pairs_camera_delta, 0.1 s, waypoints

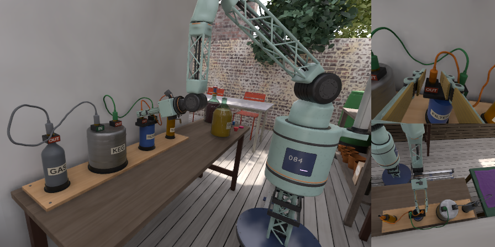R -231 -57 1033, -82 12 56, 53 -20 82, 46. Base. Camera 1208, 7 -96 -27

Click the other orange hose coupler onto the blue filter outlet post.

position x=+72 y=-13 z=-45 rotation rx=-0.3 ry=-0.1 rz=-0.3 grip=+16 | base forward=+1 left=+0 turn_left=+0.0
